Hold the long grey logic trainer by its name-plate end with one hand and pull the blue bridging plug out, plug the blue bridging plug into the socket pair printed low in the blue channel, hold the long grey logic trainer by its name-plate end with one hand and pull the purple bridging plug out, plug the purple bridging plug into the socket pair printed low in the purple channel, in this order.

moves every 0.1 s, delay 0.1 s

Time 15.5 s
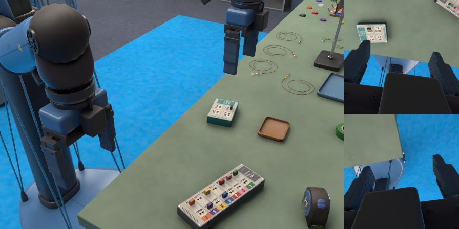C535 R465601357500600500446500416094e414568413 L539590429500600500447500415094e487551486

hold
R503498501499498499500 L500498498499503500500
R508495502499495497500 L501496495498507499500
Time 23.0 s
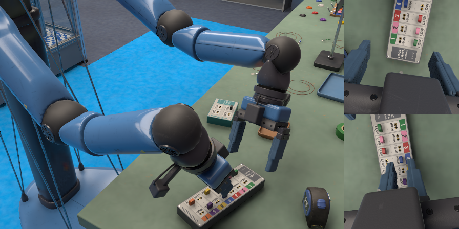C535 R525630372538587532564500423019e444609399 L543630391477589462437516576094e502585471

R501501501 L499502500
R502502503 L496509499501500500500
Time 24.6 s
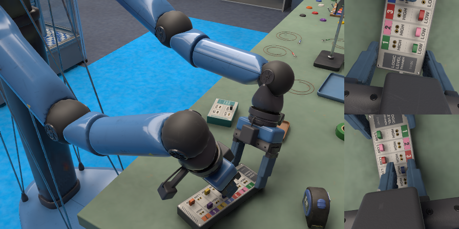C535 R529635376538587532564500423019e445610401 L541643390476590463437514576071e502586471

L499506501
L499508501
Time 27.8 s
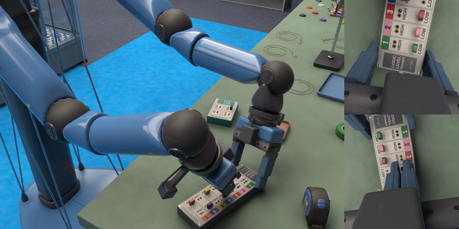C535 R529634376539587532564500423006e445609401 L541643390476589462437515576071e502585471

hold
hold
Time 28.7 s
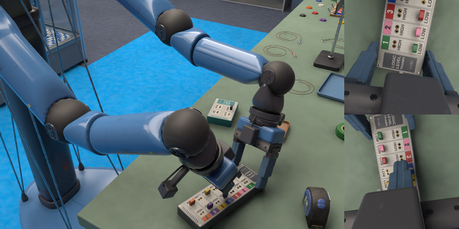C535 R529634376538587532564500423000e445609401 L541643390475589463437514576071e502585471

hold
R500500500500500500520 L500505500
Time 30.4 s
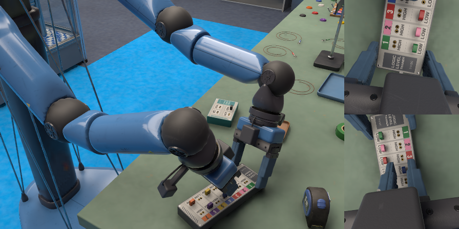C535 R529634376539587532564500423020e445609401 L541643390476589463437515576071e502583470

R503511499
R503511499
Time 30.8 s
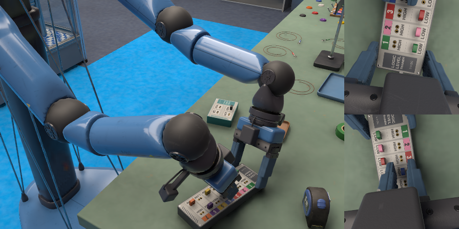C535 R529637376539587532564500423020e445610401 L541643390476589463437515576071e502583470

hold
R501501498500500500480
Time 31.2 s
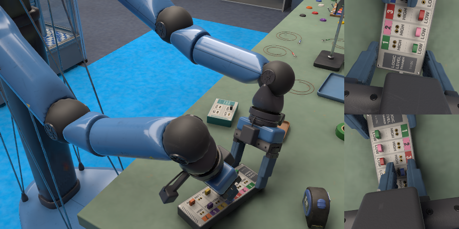C535 R529637376539587532564500423020e445610401 L541643390476589463437515576071e502583470

hold
hold
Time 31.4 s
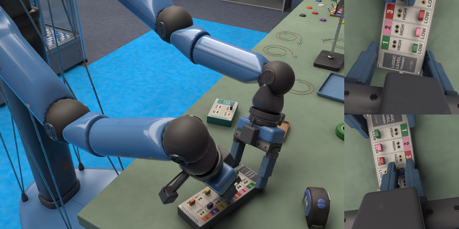C535 R529638376539587532564500423006e445610401 L541643390476589463437515576071e502583470

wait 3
R502499499
R502498499
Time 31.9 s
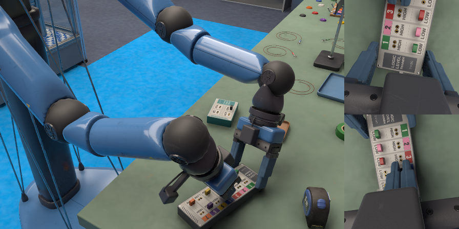C535 R529638376539587532564500423005e445610401 L541643390476589463437515576071e502583470

R502495499
R502493499
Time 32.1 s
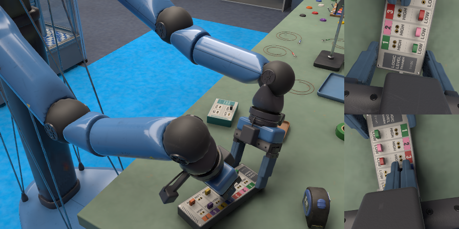C535 R529638376538587532564500423005e445610401 L541643390475589462437515576071e502583470

R501494499
R500497499
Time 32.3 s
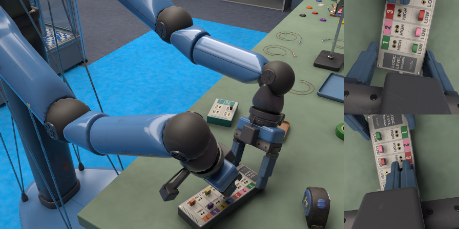C535 R529635376539586532564500423005e445609401 L541643390476589462436515576071e502583470

R501498499
hold
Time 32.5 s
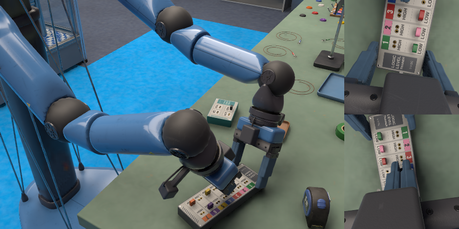C535 R529634376539587532564500423005e445609401 L541643390476589462436514576071e502583470

hold
hold
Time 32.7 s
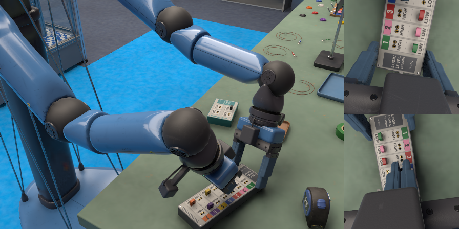C535 R529634376539587532564500423005e445609401 L541643390476589462436514576071e502583470

hold
R498502503
R494502508
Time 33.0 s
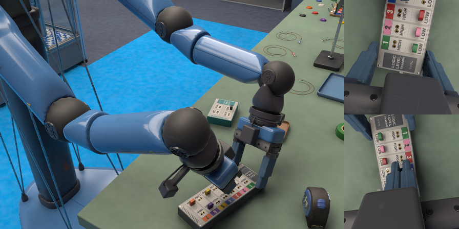C535 R529634376539587532564500423005e445609401 L541643390476589462436514576071e502583470

R492503510
R492504511
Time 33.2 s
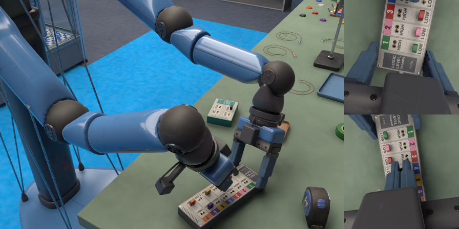C535 R526634379539587532564500423005e443613403 L541643390476589462436515576071e502583470

R495505508
R498507504
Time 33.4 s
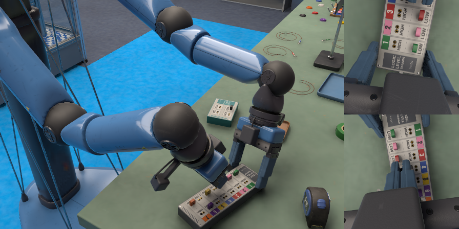C535 R525635381539587532564500423005e442615404 L541643390476589462436515576071e502583470

R500507501
R501506499
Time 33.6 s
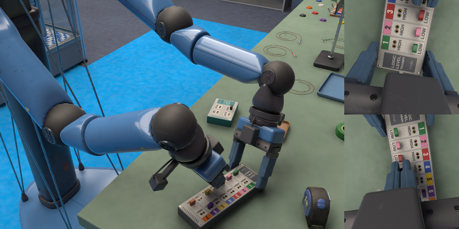C535 R524636382539587532564500423005e441616405 L541643390476589462436515576071e502583470

R502506499
R502507499
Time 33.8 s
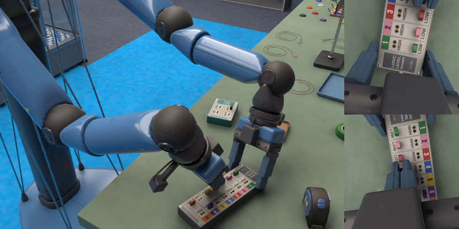C535 R524637382539586532564500423005e441616405 L541643390476589462436515576071e502583470

R501509499
R501512499
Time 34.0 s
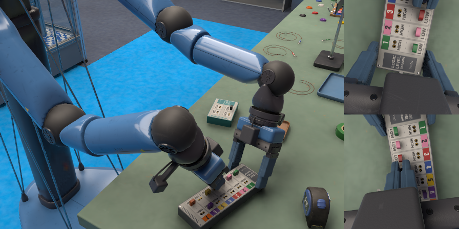C535 R524637382539586532564500423005e441616405 L541643390476589462436515576071e502583470

R501513499
R501512499
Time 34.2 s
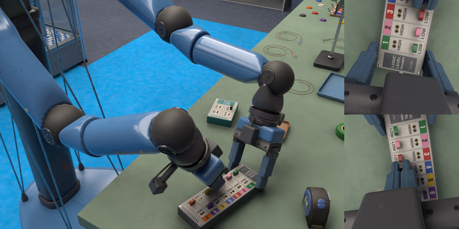C535 R524638382539586532564499423005e440616405 L541643390476589462436515576071e502583470

hold
R502507499
R502504499
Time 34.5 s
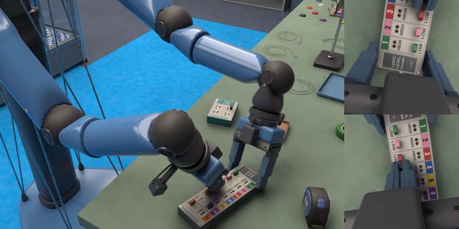C535 R524638382539586532564499423005e440616405 L541643390476589462436515576071e502583470

R502501499
hold
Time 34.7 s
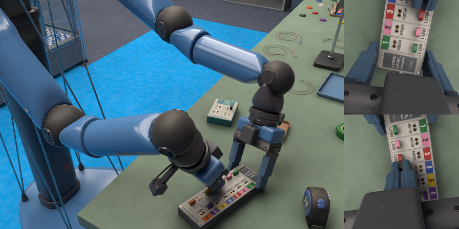C535 R524638382539586532564500423005e441616405 L541643390476589462436514576071e502583470

hold
R502501499500500500515
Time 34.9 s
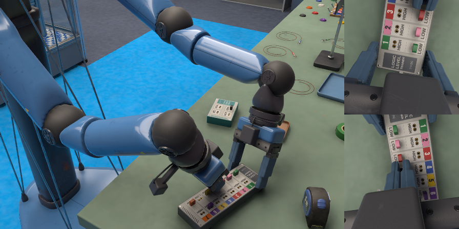C535 R524638382539587532564500423005e441616405 L541643390476589462436514576071e502583470

hold
hold
hold
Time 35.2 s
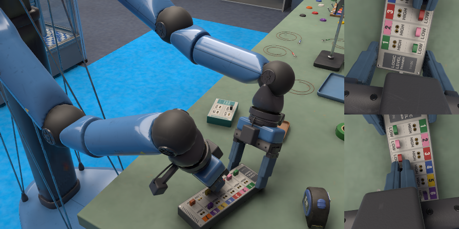C535 R524638382539587532564500423006e441616405 L541643390476589462436514576071e502583470

hold
hold
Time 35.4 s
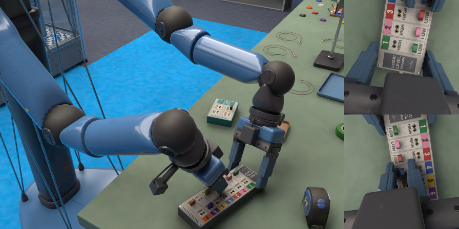C535 R525638382539586532564500423020e441616405 L541643390476589462436514576071e502583470

R501498499
R501491499
R501488495
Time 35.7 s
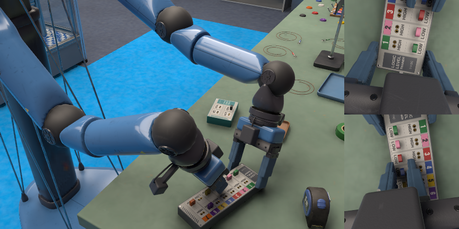C535 R524637382539586532564500423020e441616405 L541643390476589462436514576071e502583470

R499489489
R496493482
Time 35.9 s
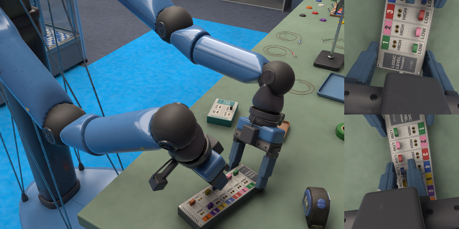C535 R524635381539586532564500423020e442615404 L541643390476589462436514576071e502583470

R494498473
R494504473
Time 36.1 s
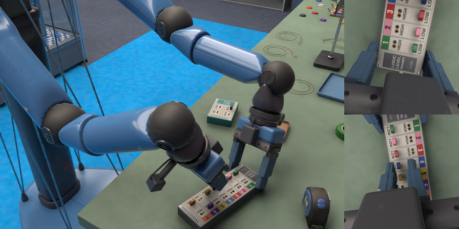C535 R523632376539586532564500423020e442612400 L541643390476589462436514576071e502583470

R496508481
R499508490
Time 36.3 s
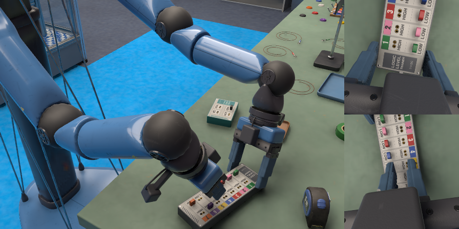C535 R521633370539586532564500423020e441611398 L541643390475589462436514576071e502583470

R501505495
hold
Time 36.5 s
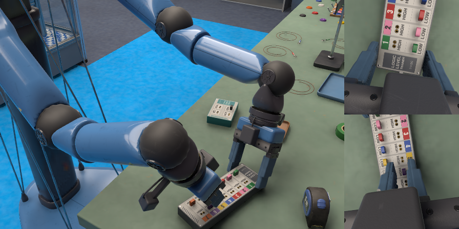C535 R521634369539586532564500423020e441611398 L541643390476589462436514576071e502583470

hold
R501507499
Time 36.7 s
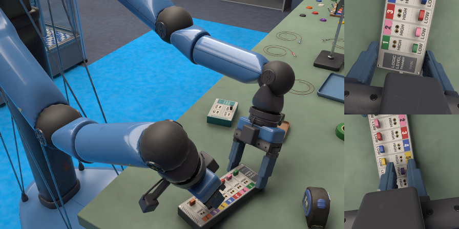C535 R521635369539586532564500423020e441611398 L541643390476589462436514576071e502583470

R501511500
R501511499
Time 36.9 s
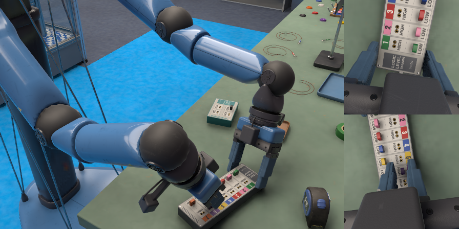C535 R521636369539587532564500423020e440612398 L541643390476589462436514576071e502583470

R502508499
hold
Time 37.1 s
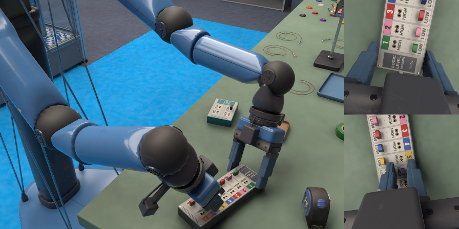C535 R521638369539587532564500423020e440612398 L541643390476589462436514576071e502583470

hold
R501501499500500501480
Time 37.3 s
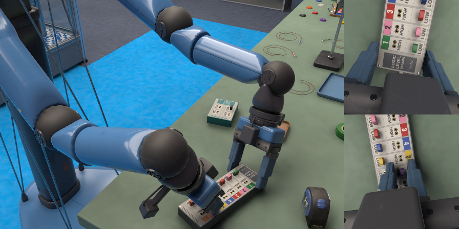C535 R521638369539586532564500423020e440612398 L541643390476589462436514576071e502583470

hold
R502502499500500500500
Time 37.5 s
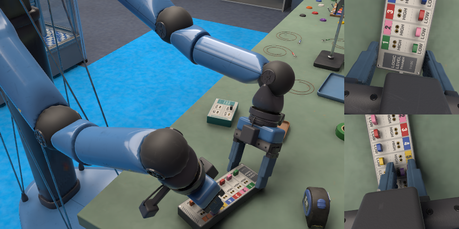C535 R521638369538587532564500423020e440612398 L541643390476589462436514576071e502583470

hold
hold
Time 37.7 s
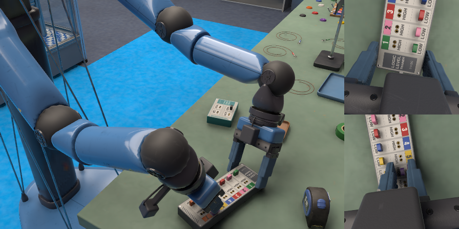C535 R521639369538587532564500423020e440612399 L541643390476589462436514576071e502583470

R501501499
hold
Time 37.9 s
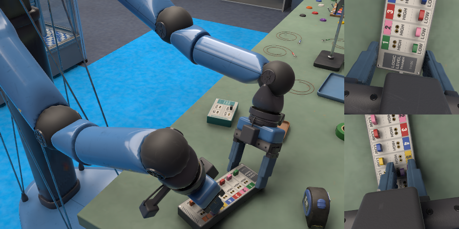C535 R521639369539587532564500423017e440612399 L541643390476589462436514576071e502583470

hold
hold
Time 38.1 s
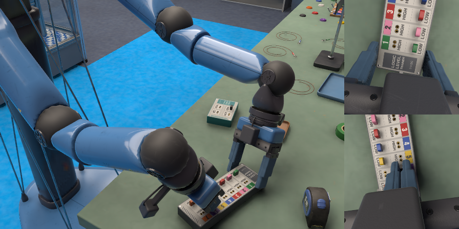C535 R521638369538587532564500423005e440612399 L541643390476589462436514576071e502583470

hold
R502500499
R502498499
R502496499
R502494499
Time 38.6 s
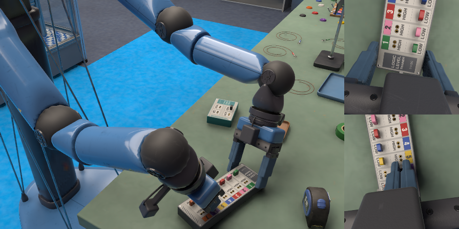C535 R521638369538587532564500423005e440612398 L541643390475589462436515576071e503583471

R502494499
R501494498
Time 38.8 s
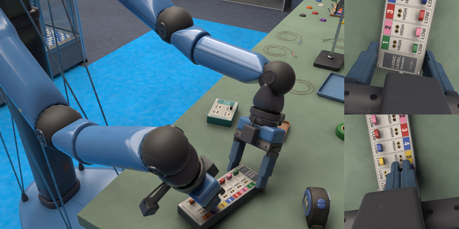C535 R521637369538587532564500423005e441612398 L541643390475589461436515575071e503583471

R501493498
R501494498
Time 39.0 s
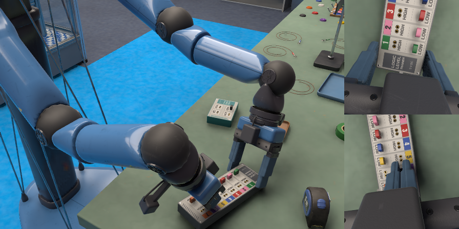C535 R521636369538587532564500423005e441611398 L541643390475589461436515575071e503583471

R501496497
hold
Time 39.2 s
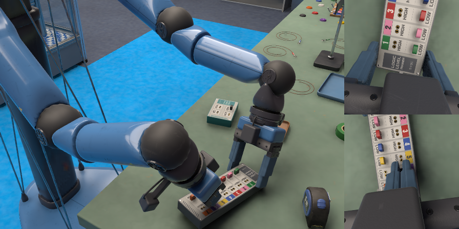C535 R521635370538587532564500423005e441611398 L541643390475589461435514575071e503583471

hold
R501502497
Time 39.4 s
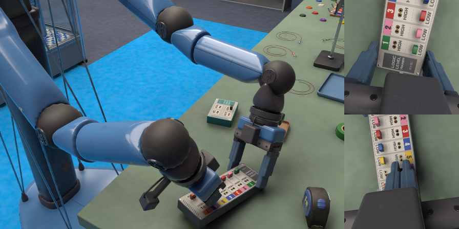C535 R521635370538587532564500423005e441611398 L541643390475589462435514575071e503583471

R501506497
R501508496
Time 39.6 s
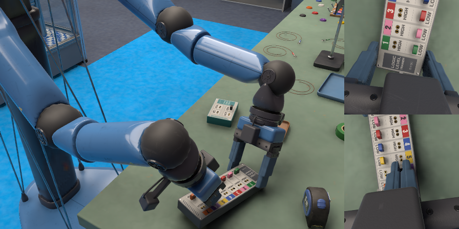C535 R521635369538587532564500423005e441611398 L541643390476590462436514575071e502583470

R501509497
R501508497 L499512500
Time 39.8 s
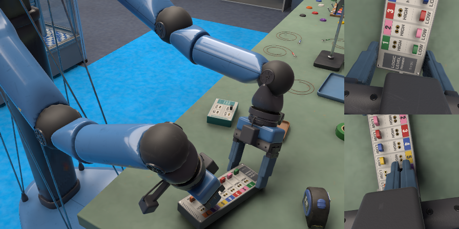C535 R521637369539586532564500423005e440612398 L541643390476590463436514575071e502583470

R501506498 L499509500
L499505500
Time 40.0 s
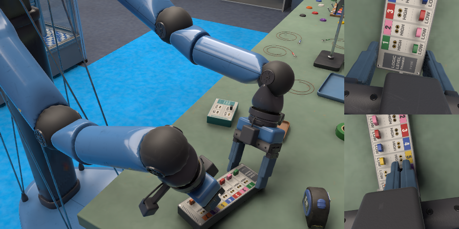C535 R521638369539587532564500423005e440612398 L541643390476590463436514576071e502583470

R500502499 L500501500499501500513
hold
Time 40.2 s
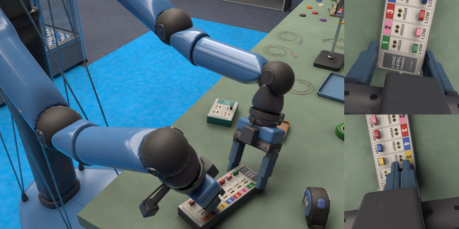C535 R521638369538587532564500423005e440612398 L541643390476590463436514576071e502584470

hold
hold
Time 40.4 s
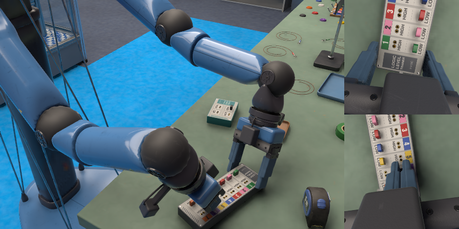C535 R521638369538587532564500423005e440612398 L541643390476590463436514576081e502585471

R500501500
hold
